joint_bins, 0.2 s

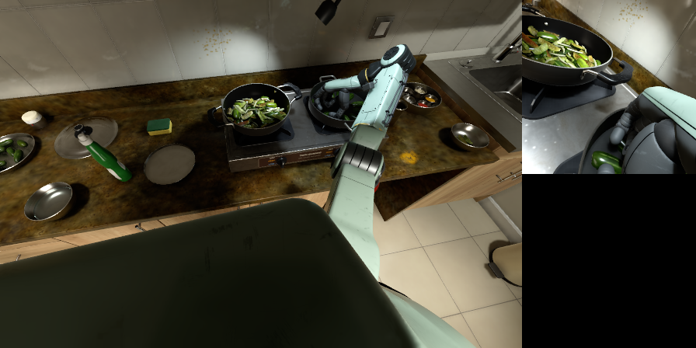R joints -48 62 49 42 -106 -52, 428 596 991, -23 -13 -97, -48 87 0, 16, tips 22 32 129, 23 81 131, 8 52 88, -14 49 78. Torso joints 560. Base. Head 76 58. Camera 47 67 1526, 13 51 -85, 97 -24 0

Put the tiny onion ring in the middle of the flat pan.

130 131 135 135 122 134 35 128 128 128 128 128 128 128 128 129 128 127 129 128 128 128 128 128 128
